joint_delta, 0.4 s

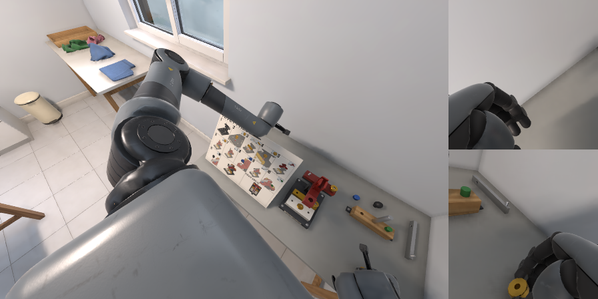R joints -7 39 -36 100 -15 -67 109, 465 -324 815, 17 7 -98, 56 -83 3, 18, tips 17 30 123, 25 67 125, 6 62 124, -14 43 56. L joints 58 75 -89 111 32 -64 91, 576 321 976, -7 18 -98, -94 -34 1, 35, tips 16 -21 124, 26 -72 125, 6 -73 125, -13 -40 67. Torso joints 790. Base. Head 50 55. Camera 96 55 1534, 37 44 -82, 77 -64 0

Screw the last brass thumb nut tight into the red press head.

R413502547477371718652485t503518494i499485496m500495497r500500500 L500500500500500500500499t500500500i500500500m500500500r500500500 B500500500
